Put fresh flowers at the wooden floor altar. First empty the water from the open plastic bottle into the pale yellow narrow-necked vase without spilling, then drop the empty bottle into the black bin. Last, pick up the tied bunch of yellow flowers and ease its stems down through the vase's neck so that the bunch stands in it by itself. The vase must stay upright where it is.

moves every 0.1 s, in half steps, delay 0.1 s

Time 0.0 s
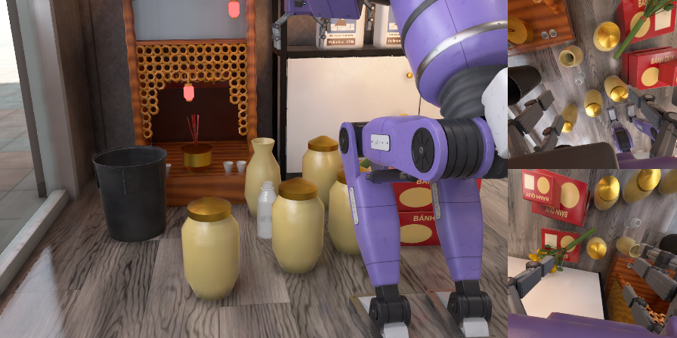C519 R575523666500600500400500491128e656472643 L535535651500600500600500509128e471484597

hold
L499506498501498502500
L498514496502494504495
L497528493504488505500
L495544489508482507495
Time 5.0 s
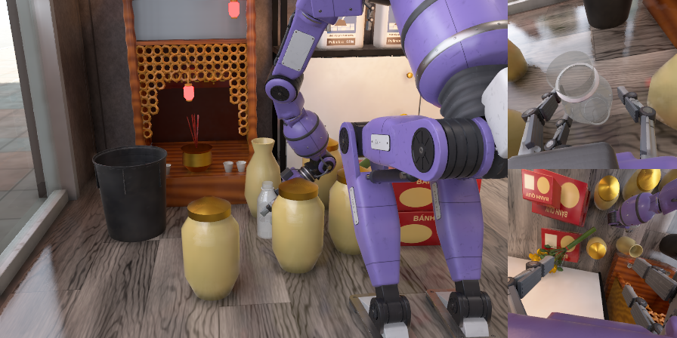C519 R575523666500600500400500491128e656472643 L507664622425564486482500598096e520554598

hold
L500500500500500500460
hold
hold
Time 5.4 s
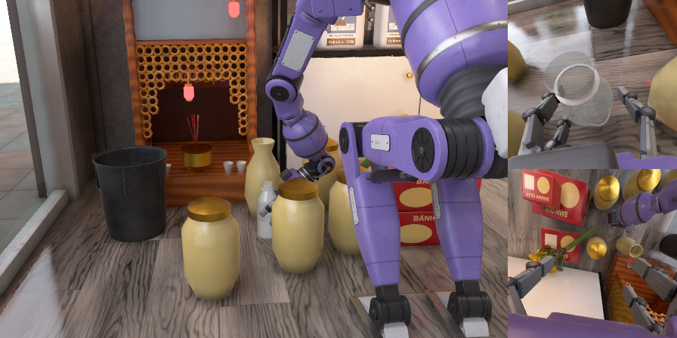C519 R575523666500600500400500491128e656472643 L507664622425564486482500598096e520554597

hold
hold
hold
hold
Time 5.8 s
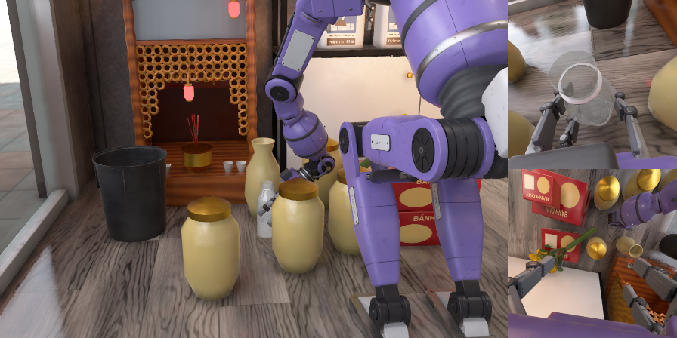C519 R575523666500600500400500491128e656472643 L507664622425564486482500598064e520554597

hold
L500488500
L500470500501502497490
L499448503503504497500
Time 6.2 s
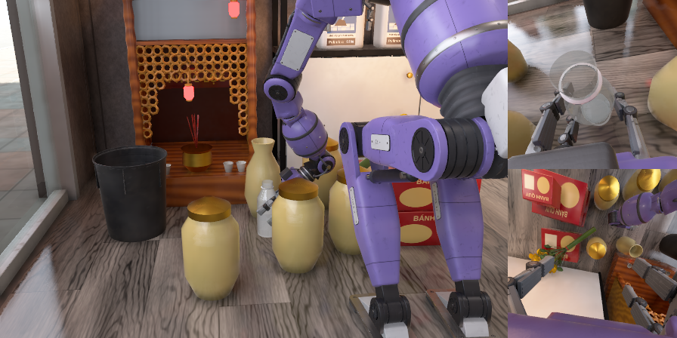C519 R575523666500600500400500491128e656472643 L507662622425565487483500599063e519554598

L498426501502506495500
L500406500502506495500
L500396500502506495500
L502394504503508492500
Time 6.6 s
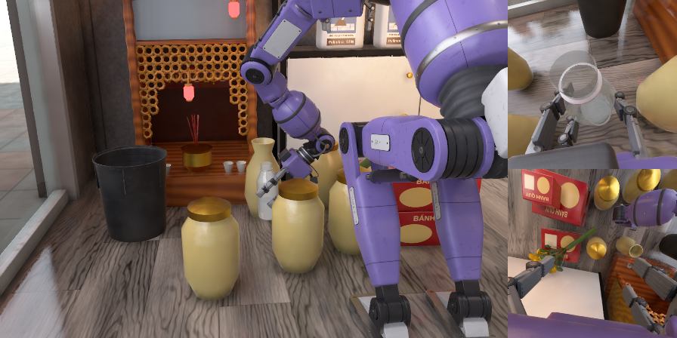C519 R575523666500600500400500491128e656472643 L507645622428569493488498599063e503542600

L502398510503510492500
L507408516504514489500
L516418526506518484500
L520428535509520481500
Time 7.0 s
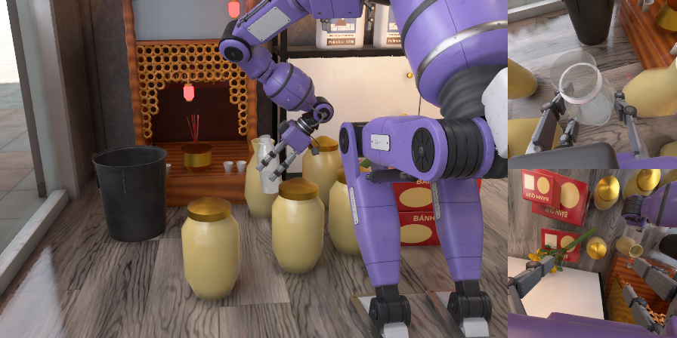C519 R575523666500600500400500491128e656472643 L509623625434575503498495600063e488526601

L525436541510524478500
L529440544510526478500
L530440546512526477500
L529444544512526477500
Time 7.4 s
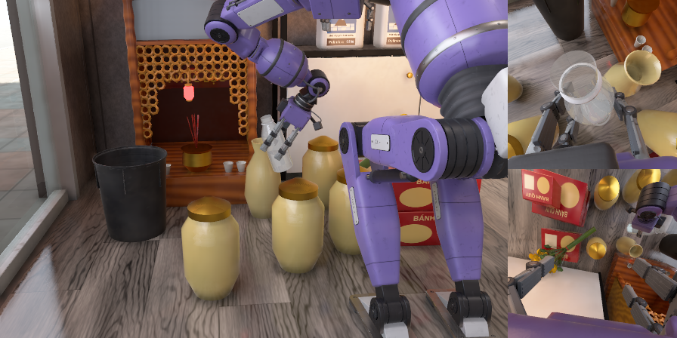C519 R575523666500600500400500491128e656472643 L515609634450584520516486598063e479513599

L528448542511526475500
L527458540511526475500
L524472539511526475500
L523492536511526475500
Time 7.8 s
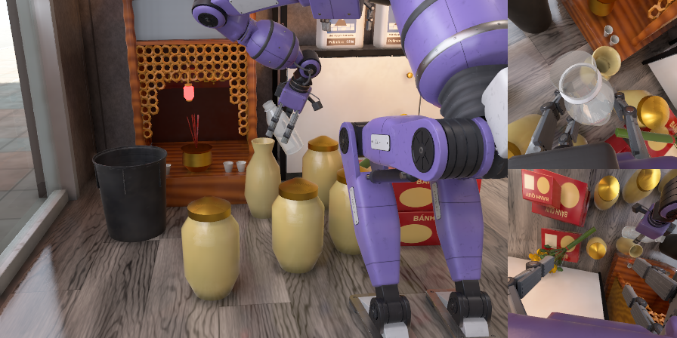C519 R575523666500600500400500491128e656472643 L521599643472589535531474591063e471502594

L523506531513526475500
L520514528513526476500
L520520528511526475500
L520522528511528475500
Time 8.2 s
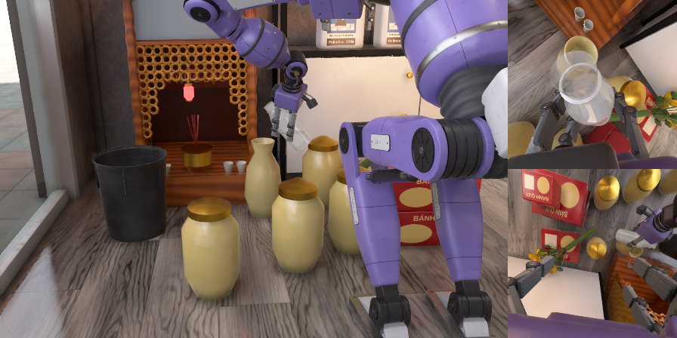C519 R575523666500600500400500491128e656472643 L526600650497589546543459581063e467498588

L519520527511526475500e494502487
L519518527511526475500
L519520527511526475500e496518486
L517520523510522478500e498528486
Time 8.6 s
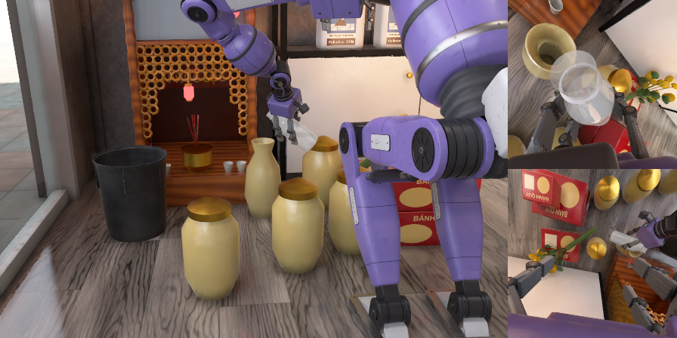C519 R575523666500600500400500491128e656472643 L530605657524583551549444567063e466499585

L514516520510518482500e500526489
L509510516508514488500e503520497
L506508508505510491500e502512499
Le503508501
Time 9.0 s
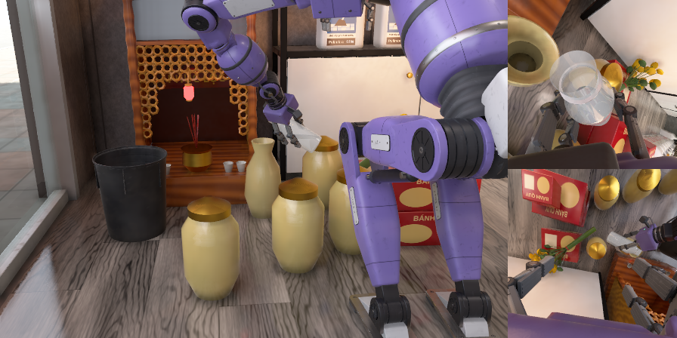C519 R575523666500600500400500491128e656472643 L533608661540575552550434556063e466504583

hold
hold
hold
L504508498496500486500
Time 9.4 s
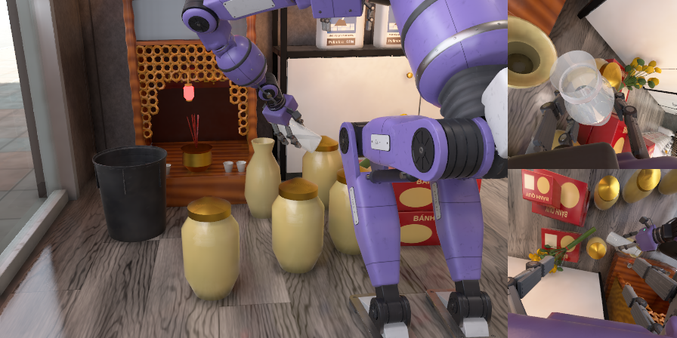C519 R575523666500600500400500491128e656472643 L533608661541575552550434556063e466505583

L505516498493500475500
L504514498494500472500
L504506500494500472500e511500519
L502496499496498471500e512490525
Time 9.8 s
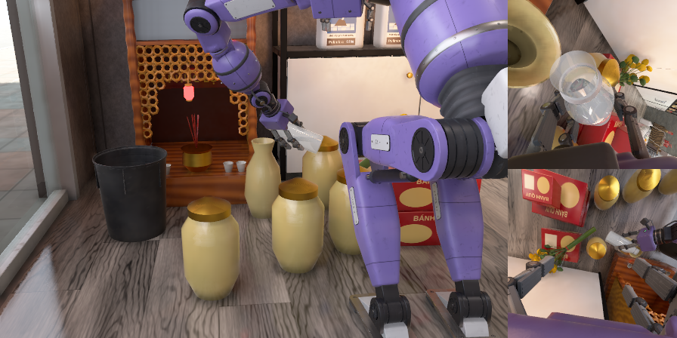C519 R575523666500600500400500491128e656472643 L535611660555568549538428559063e467506585

L498490501496498471500
L498488501495500474500
L500490500495502480500
L500490500497500484500
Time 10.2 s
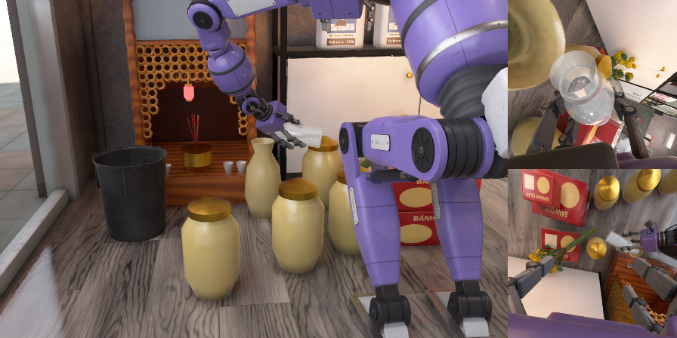C519 R575523666500600500400500491128e656472643 L535609661568557547522424561063e470504590

L497492499497500484500
L497492499496500486500
L498490501496500486500
L498490501498500486500
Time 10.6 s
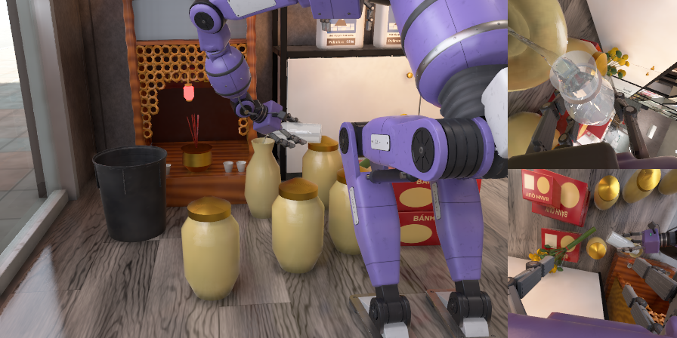C519 R575523666500600500400500491128e656472643 L534607661574550545513424564063e471505591

L498492501498500486500
L498492501498500486500
L496492500498500486500
L494490501498500486500
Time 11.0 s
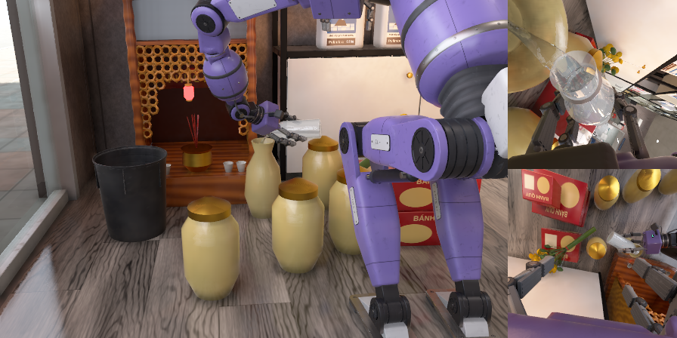C519 R575523666500600500400500491128e656472643 L534606661579542544504424565063e471507592

L494488501498498486500
L496488502498498486500
L496488502498500486500
L492488501498500486500
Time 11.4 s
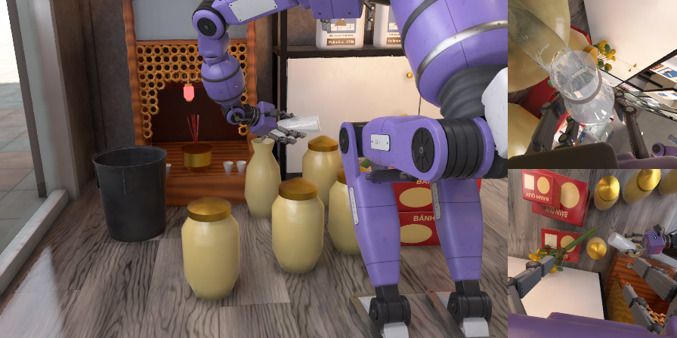C519 R575523666500600500400500491128e656472643 L533603661583534544495425566063e472509592

L492486501497500484500
L492486501496500482500
L492486501496500482500
L490484502496500482500
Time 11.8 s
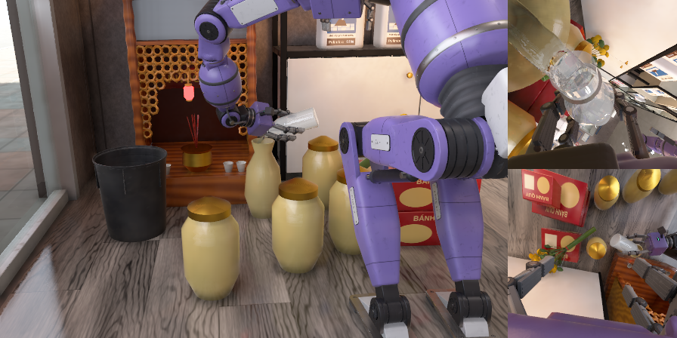C519 R575523666500600500400500491128e656472643 L531600661587524543486429569063e473512592

L488484503496500482500
L486486502497500479500
L486486502496500477500
L488486503497500479500
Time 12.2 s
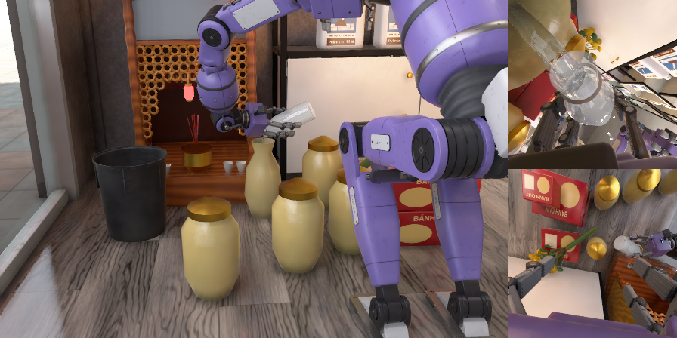C519 R575523666500600500400500491128e656472643 L528597662590512542476434571063e475516593

L490488502497500484500
L494494501498498490500
hold
hold
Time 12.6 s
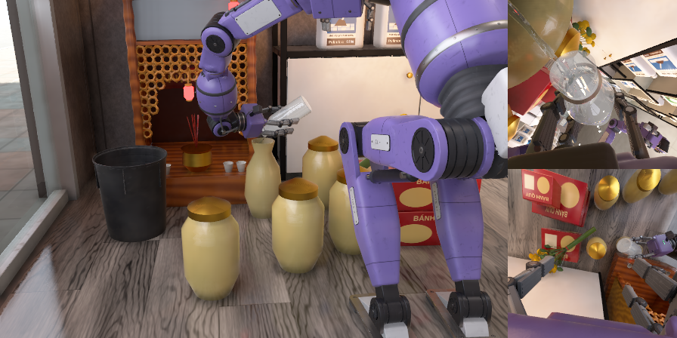C519 R575523666500600500400500491128e656472643 L526595662591503542469438572063e477521593

hold
hold
hold
hold
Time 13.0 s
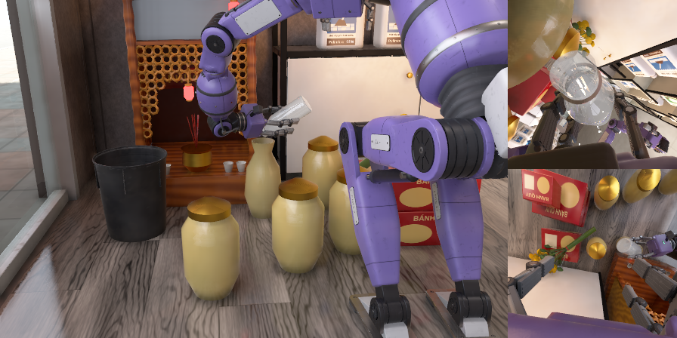C519 R575523666500600500400500491128e656472643 L526595662591503542469438572063e477521593

hold
hold
hold
hold
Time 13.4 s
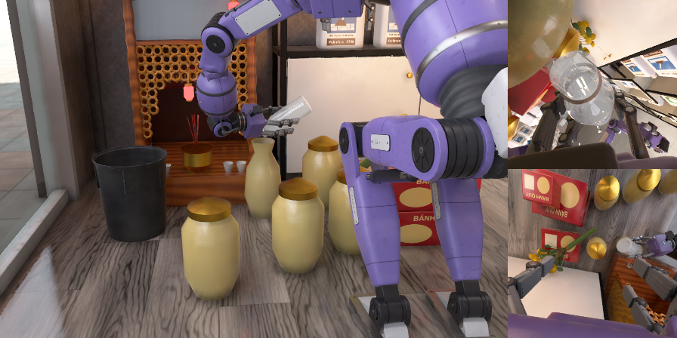C519 R575523666500600500400500491128e656472643 L526595662591503542469438572063e477521593

hold
hold
hold
hold
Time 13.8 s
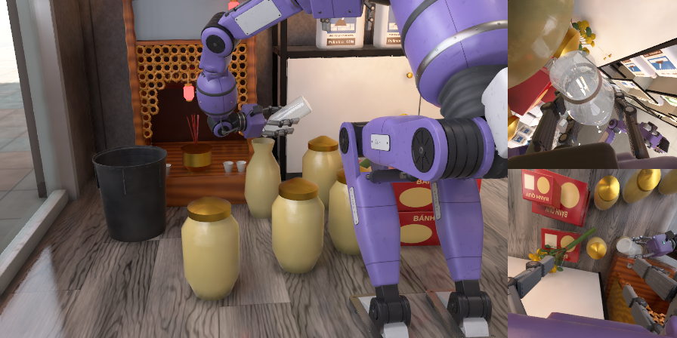C519 R575523666500600500400500491128e656472643 L526595662591503542469438572063e477521593

hold
hold
hold
hold
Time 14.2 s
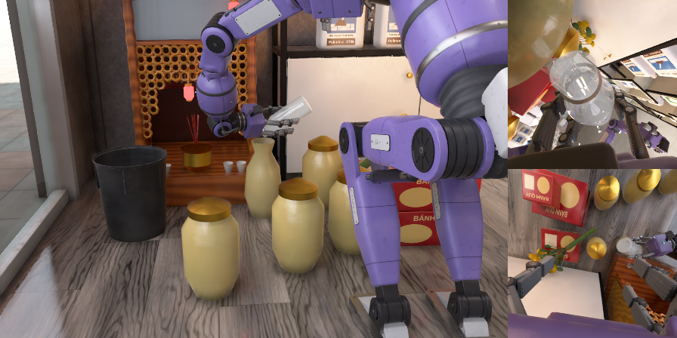C519 R575523666500600500400500491128e656472643 L526595662591503542469438572063e477521593

hold
hold
hold
hold
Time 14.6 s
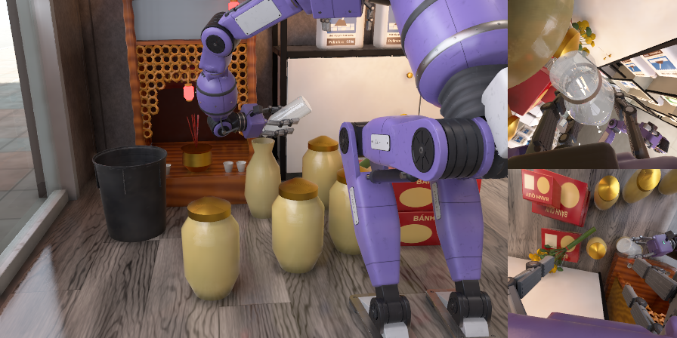C519 R575523666500600500400500491128e656472643 L526595662591503542469438572063e477521593

hold
hold
hold
hold
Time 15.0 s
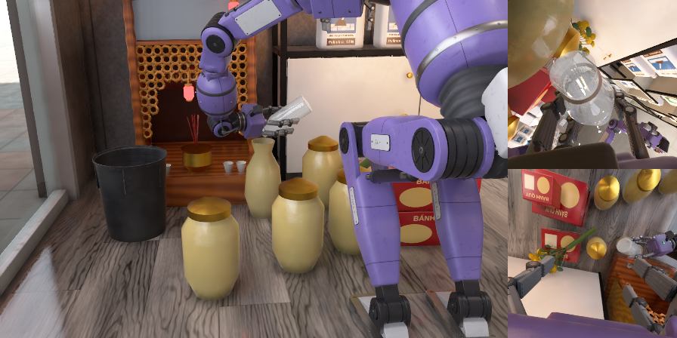C519 R575523666500600500400500491128e656472643 L526595662591503542469438572063e477521593

hold
hold
hold
hold
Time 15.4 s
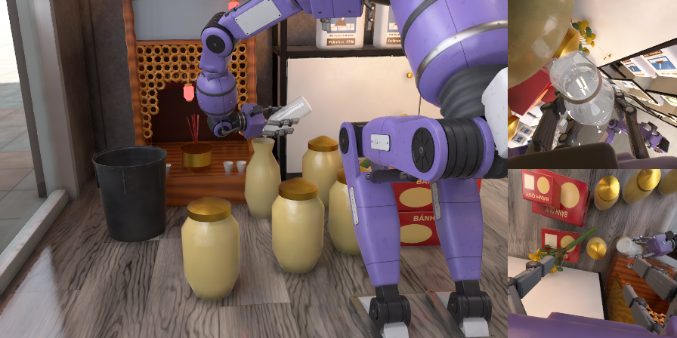C519 R575523666500600500400500491128e656472643 L526595662591503542469438572063e477521593

hold
hold
hold
R501504502500504500497 L496488500502498504500
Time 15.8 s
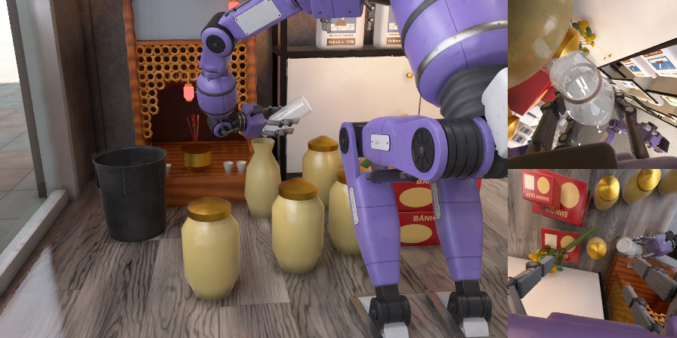C519 R575523666500600500400500491128e656472643 L526595662591503542469438572063e477521593

R503510503500510500494 L488476499506496508500
R508518503500518500500 L477464497510494513500
R510526507501524502500 L464458494513492518500
R510534508501530502492 L448460491515490524500
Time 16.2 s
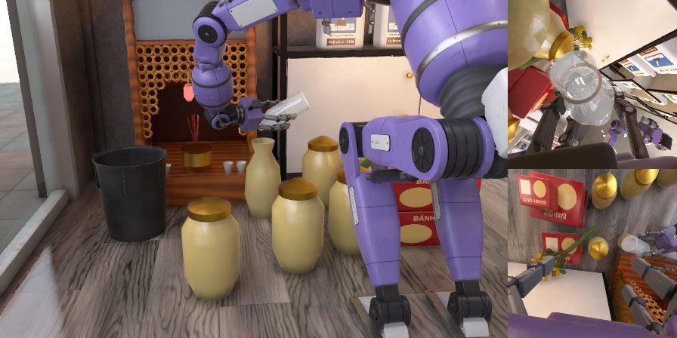C519 R576525667500600500400500499127e656473643 L523590662589506546470433568063e473514590

R513536509501536502493 L435468488517490527500
R515538509499536503500 L427478485518490529500
R515538509499536503497 L423488485517490532500
R513538509501536502500 L421492485517490532500
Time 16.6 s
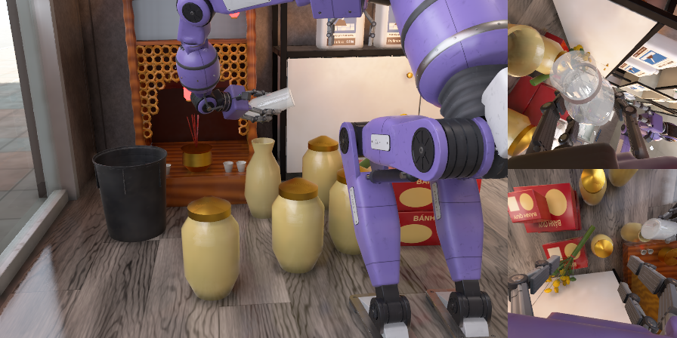C519 R579535669498600500404498528113e660478643 L508582659581520555483418555063e464500581

R513540509501536502497 L419490486516490530500
R515538509501538502500 L421490485516490530500
R516538510501538502497 L420492484517490532500
R513538509499536503500 L423494485515490533500
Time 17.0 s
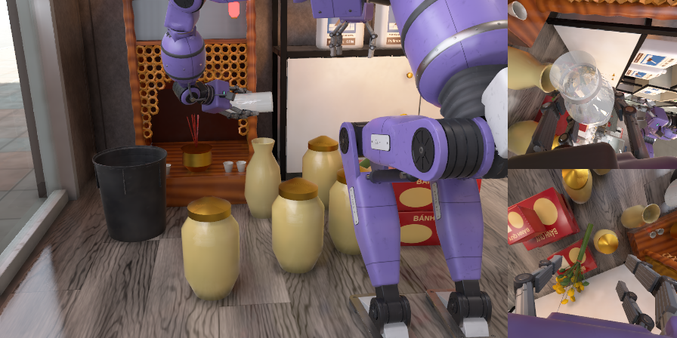C519 R582543671497600501417497555107e663482642 L490580655570531565500410543063e459491573

R513540509499536503497 L423496485512492532500
R513538509499536503500e514512496 L425500486510494533500
R513538509499536503497 L425502486509496535500
R516536510501536502500 L428502487508496536500
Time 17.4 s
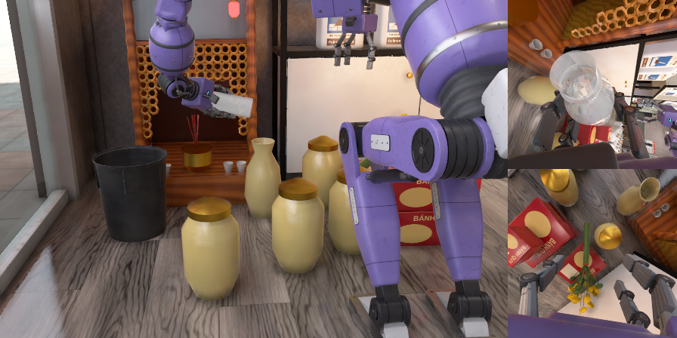C519 R585552673496600501436496577100e666486641 L472580652557541571522409535063e457485566

R516538510499536503497 L427504485506496537500
R513538509499536503500 L428504487506496537500
R513538509499536503497 L426504487506496537500
R514538507499536503500 L427504485508496536500
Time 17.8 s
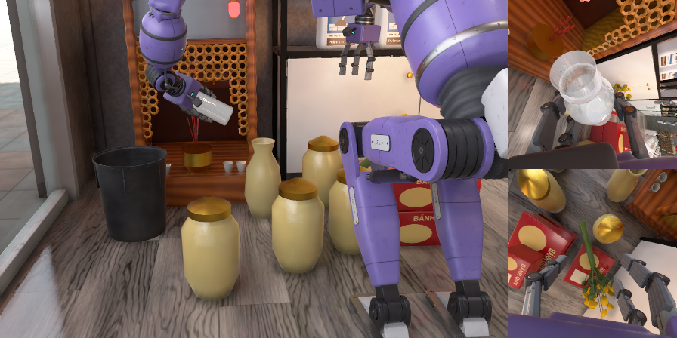C519 R589561676495600502460496592094e668490640 L456581649541551575546417531063e456480562

R513538509499536503497 L427504485508498536500
R513538509499536503500 L427504485505498535500
R513538509499536503497 L428504487505496535500
R515538509499536503500 L427506485503496536500
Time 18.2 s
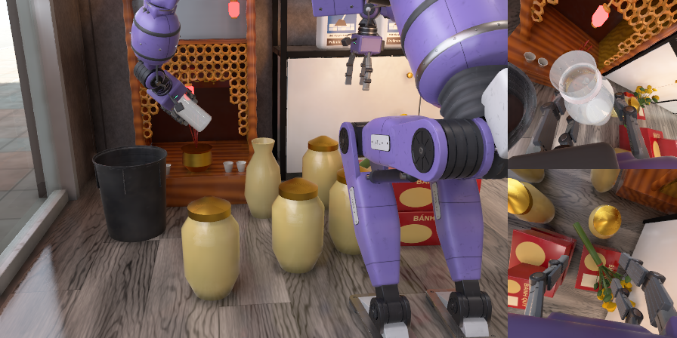C519 R592569678493600502488497599087e670495639 L439582645525557578567431528063e456478560

R513538509499536503497 L425508486501498537500
R513540509499536503500 L424510486498500538500
R513538509497536503497e503512497 L425512486497500537500e501504506
R515538509497536503500e505514496 L425512484495498537500e501506508
